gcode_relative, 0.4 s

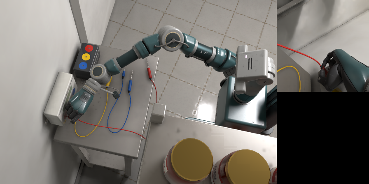R 705 216 93, 46 51 -73, 1 82 58, 2, tips 18 35 106, 19 57 108, 6 45 62, -10 44 56, -22 42 51. Base. Camera 392 529 1211, 6 -41 -91, -98 -22 3

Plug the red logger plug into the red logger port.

G91 G1 X6.4 Y0.0 Z-0.1 A0.0 B0.0 C0.0 S0.0
M100 (thumb) 0.1 1.0 -1.0
M100 (index) -0.2 -1.0 -1.0
